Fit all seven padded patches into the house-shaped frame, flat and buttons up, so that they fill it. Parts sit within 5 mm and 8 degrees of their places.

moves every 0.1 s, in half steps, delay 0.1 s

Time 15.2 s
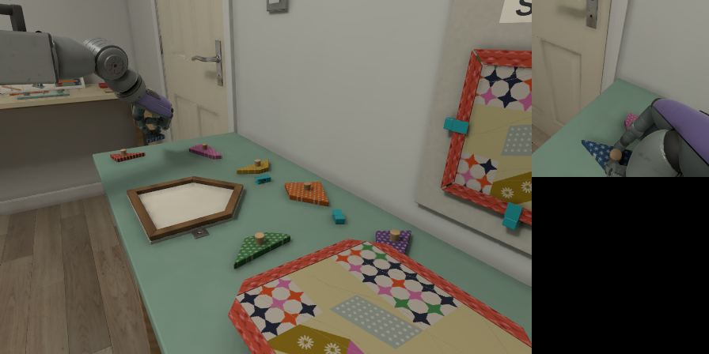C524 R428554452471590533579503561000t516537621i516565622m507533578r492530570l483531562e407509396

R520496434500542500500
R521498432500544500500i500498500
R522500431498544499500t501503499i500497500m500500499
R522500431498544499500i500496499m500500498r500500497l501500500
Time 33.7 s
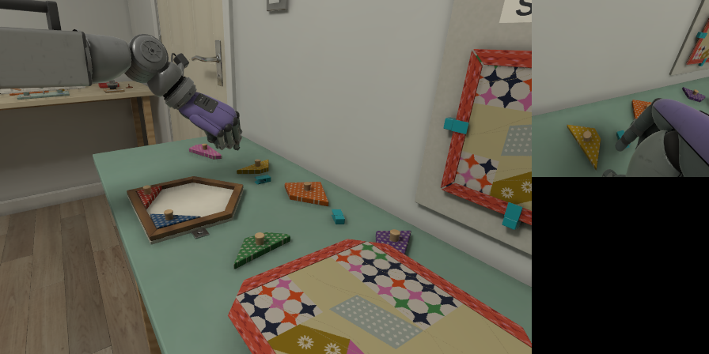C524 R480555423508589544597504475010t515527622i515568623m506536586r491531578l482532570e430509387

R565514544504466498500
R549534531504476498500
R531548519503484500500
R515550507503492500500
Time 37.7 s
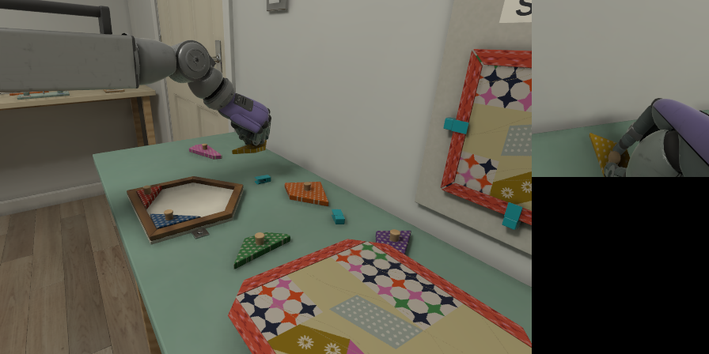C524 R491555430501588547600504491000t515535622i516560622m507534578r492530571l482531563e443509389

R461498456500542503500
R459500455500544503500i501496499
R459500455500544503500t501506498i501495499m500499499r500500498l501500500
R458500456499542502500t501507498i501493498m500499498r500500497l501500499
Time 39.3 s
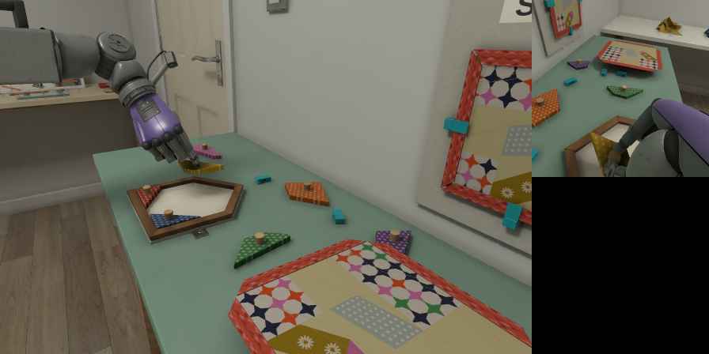C524 R464554397541587526536511407000t516536622i516560622m507533574r492530566l483531559e413508390

R462498457500542503500
R462500457502542501500
R463500460502542501500
R466502463502540501500
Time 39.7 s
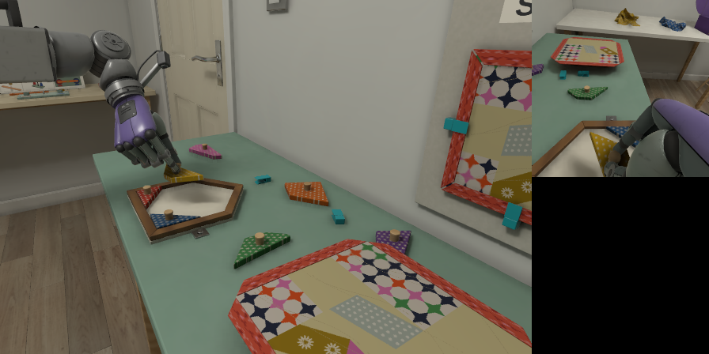C524 R457554389546587515509512401000t516536622i516560622m507533574r492530566l483531559e411507389

R474512469502532501500
R482530475502524501500
R488542486502514501500t500506498i501494499
R495540493t500504499i501496499m500500501r499500500l501500502
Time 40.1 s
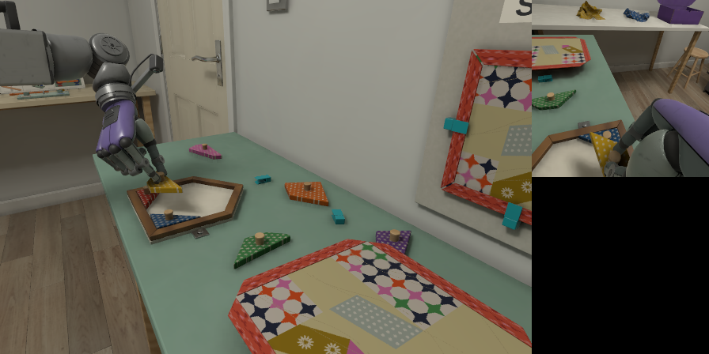C524 R451557383549587506488513402000t516536622i516560622m507533574r492530566l483531559e411509389

R497526498m500500503r500500501l501500503
R498512499r500500502l501500504
Rm500500503
hold
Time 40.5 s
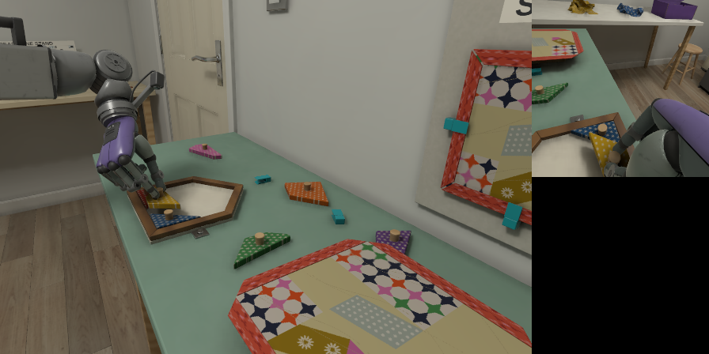C524 R451563382549587504485513402000t515535622i517560622m507533576r492530568l483531561e411514388

hold
R501500498499498504500
R501504498498494509500
R502506497498492509500
R500508497498494506500
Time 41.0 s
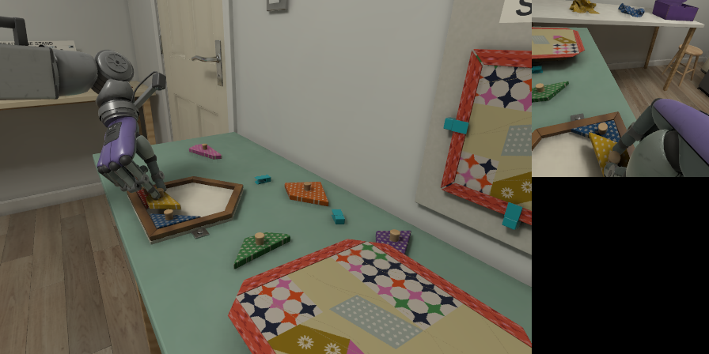C524 R451563382546589505486512402000t515535622i517560622m507533577r492530570l483530562e412514389

R500508497
R500510497
R500510497
R498510496
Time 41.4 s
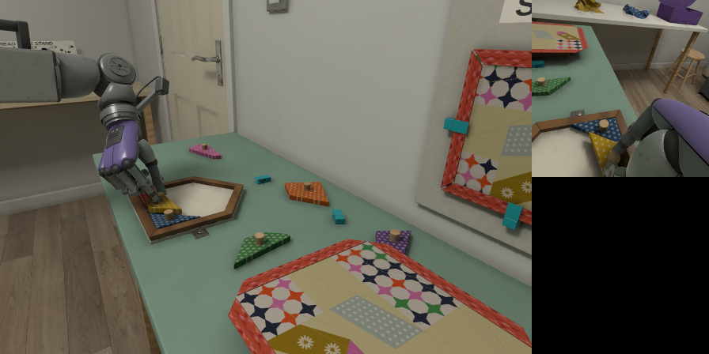C524 R451565382544590505488511401000t515535622i517560622m507533577r492530570l483530562e412515389

R498508496
R498506496
R498502496
hold
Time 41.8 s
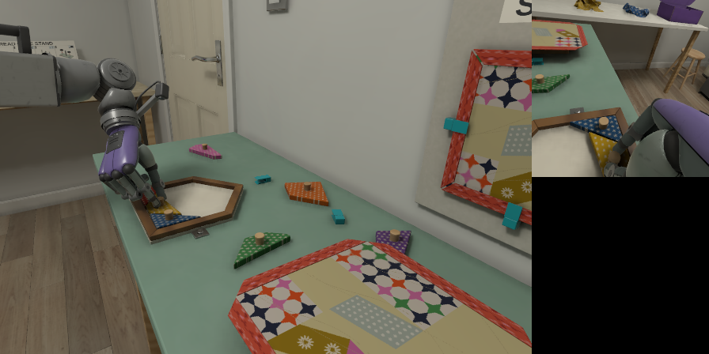C524 R451567382544590505488511401000t515535622i517560622m507533577r492530570l483530562e412517388

hold
hold
Rt501504499i500497500r499500500l500501501
Rt500501500i500499500r499500500l500500501
Rt500499500i500501500r500500499l501500500
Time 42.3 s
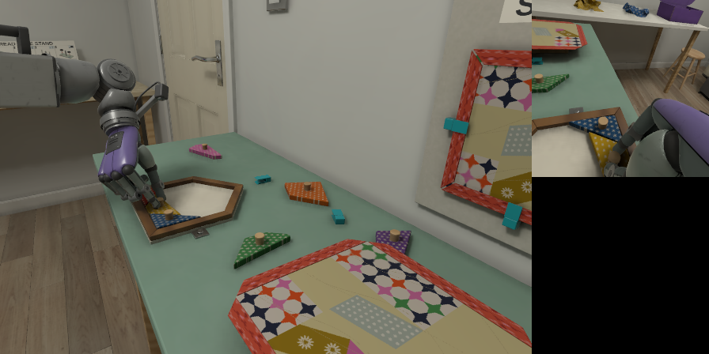C524 R450567381544590505488511401000t515535622i517560622m507533577r492530570l483531562e412517388

R498496499r501500499l501500500
Rt500499500i500501500
R500492497t500499500i500501500
R501480498t500497500i500503501
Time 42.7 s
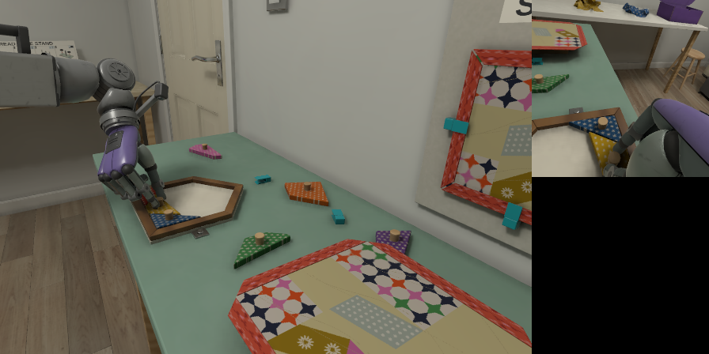C524 R450567381544590505488511401000t515533622i516562622m507533578r493530570l483531562e412517388

R504464495t500494500i499506501m500501503r499500502l500500502
R516446490500502500500m500502506r499500504l499501504
R532438479498506499500m500502507r499500505l499501505
R559452465497512500500m499502505r500501503l500502504
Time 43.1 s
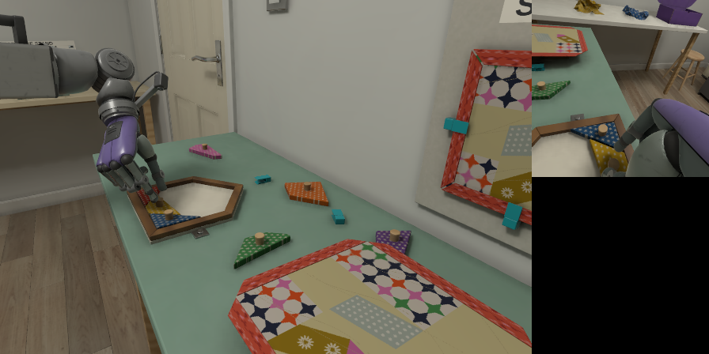C524 R451561381544590505488511401007t515528622i516567623m507534580r492530572l482531564e413512388

R580476454496516499500m499501503r500501503l500501502
R599492443496518499500m500501502l500501502
R604498440496518499500r499501502
R608498438496520499500l500500503
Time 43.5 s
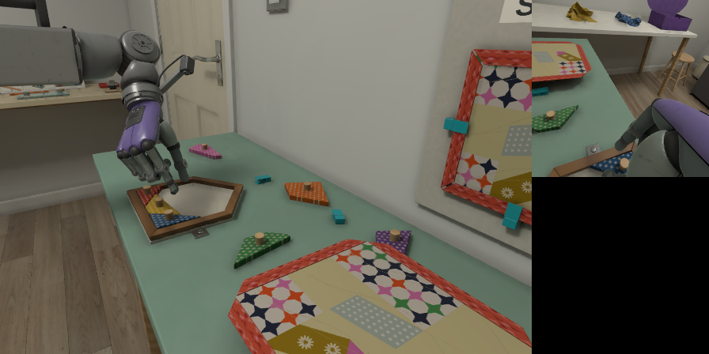C524 R465555373544590499479509403010t515527622i515568623m506536586r492531576l482532568e427507384

R605500438493520499500l500500501
R603502441493520499500l501500501
R592508445496516499500l501500501
R569526458496512499500
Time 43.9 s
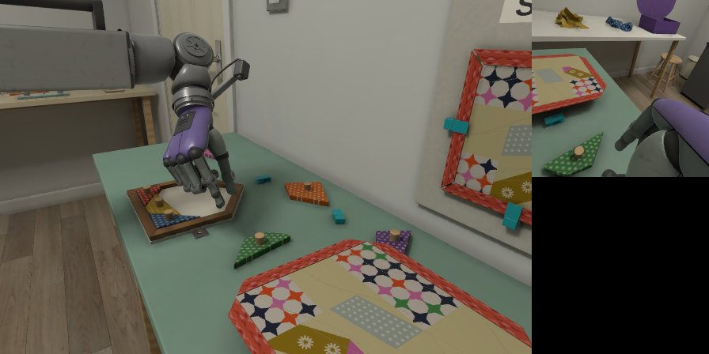C524 R485555361542590490466505406010t515527622i515568623m507536586r491532578l482532569e450509379

R546546471498508499500
R522550485498506499500
R508538493
R498520499
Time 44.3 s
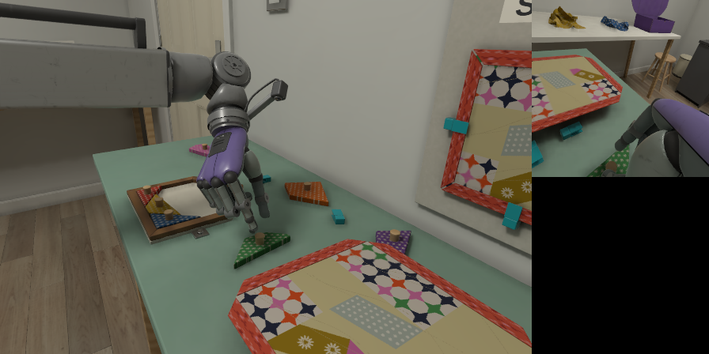C524 R496562355542590485460504408010t515527622i515568623m507536586r491532578l482532570e462515376

hold
hold
hold
hold
R500504497t500503500i500497500
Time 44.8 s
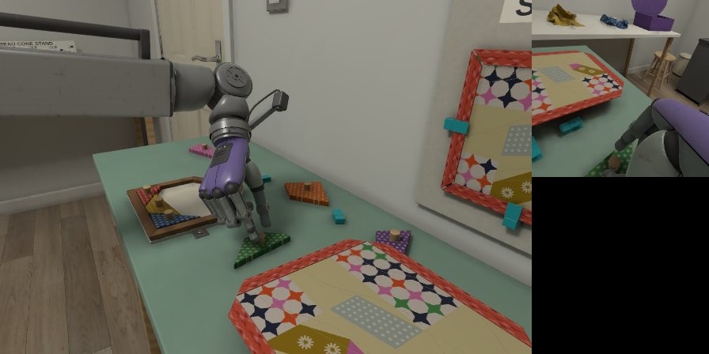C524 R496565355542589485460504409010t515527622i515568623m507536586r491532578l482532570e462518376

R500512497t500506499i500494499
R498516499t500506499
R498514499t500505500
R498510499t500504500i500498500
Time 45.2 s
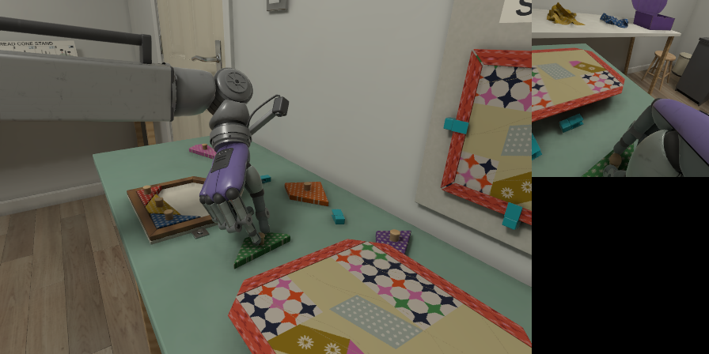C524 R496568355542589485460504409002t515532622i516562622m507536586r491532578l482532570e462520376

R498506499t500504500i501496499
Rt500500499i500503500
Rt500505498i500501500m500500498r500499498l501500499
Rt499506498i500498500m500498496r501499496l501499496
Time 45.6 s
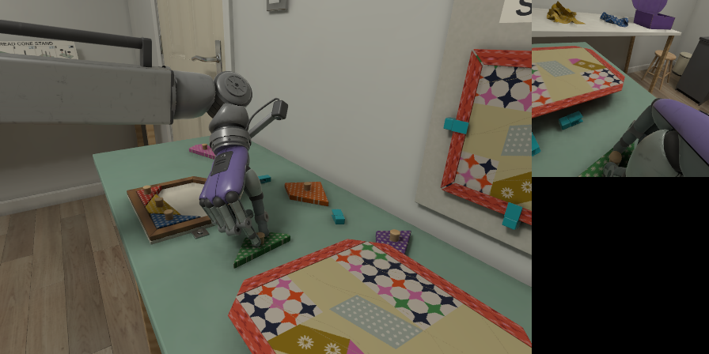C524 R496569355542589485460504409000t516535622i516563622m507536586r491532578l482532570e462521377

R500500497m500498496l502499496
Rt500504499m500498496r500499496l502499496
Rt500506499i500494499m500498496r500499496l501499496
Rt500507499i501493499m500499496r500499496
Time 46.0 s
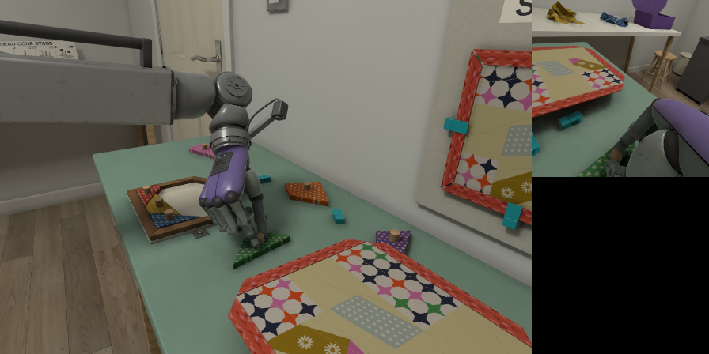C524 R496569355542589485460504409000t516537621i516563622m507534581r492530574l483531565e462521377

R500500497t500507498m500499496r500499496l501500497
R500496497m500499496r500499496
R500492497
R500486497t500506498i500495499m500500497r500499496l500501499
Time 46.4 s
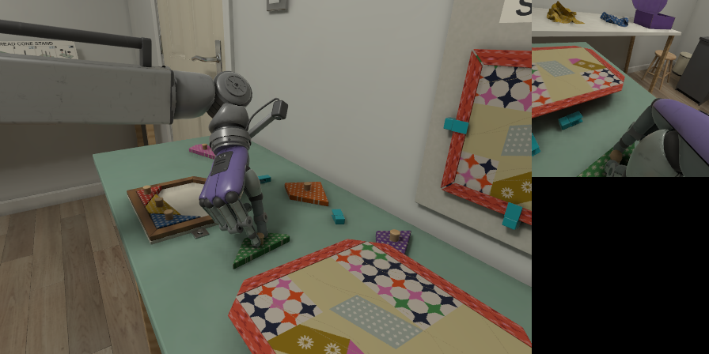C524 R496568355542590485460504409000t516537622i516562622m507532576r492529570l484530561e462521376

R500482497t500504499i500497500m500501499r500500497l500501500
R498486499m500501501r500501498l500501502
R498492499m500501502r500501500l500500503
Rt501505498m500500502r500501501
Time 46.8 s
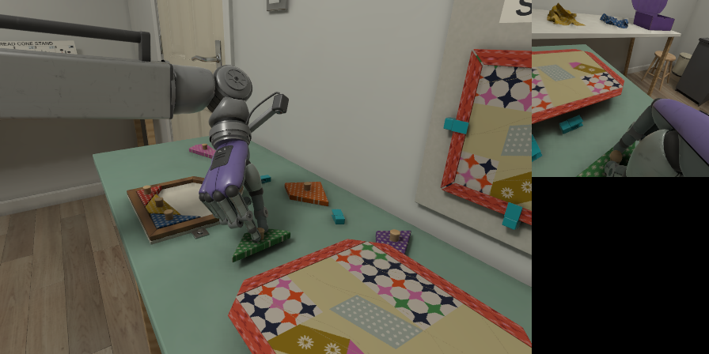C524 R496566355542590485460504409000t515536622i516562622m507533576r492529569l483531560e462519376

hold
hold
R500478497
R498460499500498500500
